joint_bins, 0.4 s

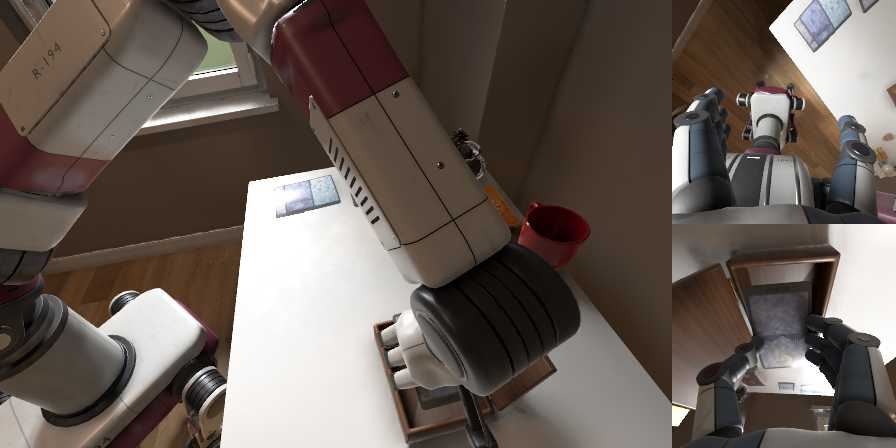R joints 151 25 -71 102 -113 69 -74, 392 -624 98, 25 19 -95, -75 65 -6, 47, tips 0 -32 145, 23 33 147, 0 32 147, -23 33 146. L joints 154 5 94 88 130 98 -3, 456 -69 374, 0 0 -100, 0 -100 0, 126, tips 0 76 145, 23 -74 147, 0 -74 147, -23 -74 147. Torso joints 87. Camera 209 -676 512, 50 50 -70, 61 -78 -12

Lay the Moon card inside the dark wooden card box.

119 137 140 125 135 119 122 64 128 128 128 128 128 128 128 128 128 128 128 128 128 128 128 128 128 128 128 255 128 128 128 128 128 128 128 128 128 128 128 128 128
